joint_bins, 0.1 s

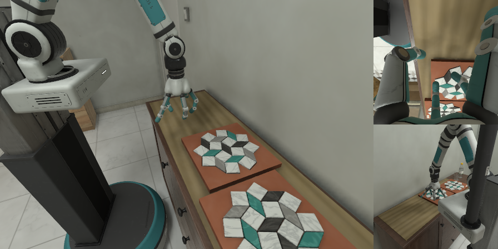R joints -6 27 127 -1 25 42, 464 44 940, 0 -1 -100, 82 -57 1, 75, tips 0 -46 146, 113 -36 129, 27 37 145, -26 37 146, -105 -34 136. Torso joints 779. Base. Camera 486 -600 1315, 0 82 -57, 100 -4 -6

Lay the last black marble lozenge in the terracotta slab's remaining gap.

117 120 135 128 129 139 155 128 125 128 128 128 128 129 131 128 127 131 128 128 128 128 128 128 128 128
